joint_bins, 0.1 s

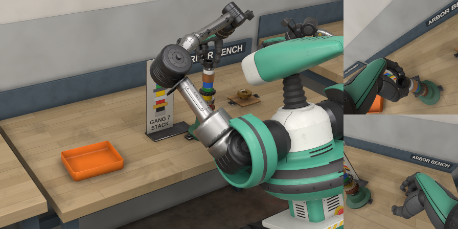R joints 123 82 -72 116 -79 68 -132, 540 -235 222, 0 49 -87, 100 0 0, 32, tips 15 15 124, 15 79 125, 6 44 74, -10 40 66, -22 39 60. L joints 154 21 -94 93 92 -94 81, 549 -2 281, 1 0 -100, -98 -20 0, 30, tips 17 -23 125, 25 -69 125, 6 -69 125, -10 -42 56, -22 -42 51. Torso joints 73. Base. Camera -769 1017 957, 74 -49 -47, -54 -84 2

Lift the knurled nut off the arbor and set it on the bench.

128 128 128 128 128 128 128 85 128 128 128 128 128 128 128 128 128 128 128 128 128 128 128 128 128 128 128 128 128 130 41 128 128 128 128 128 128 128 128 128 128 128 128 128 128 128 128 128 128 128
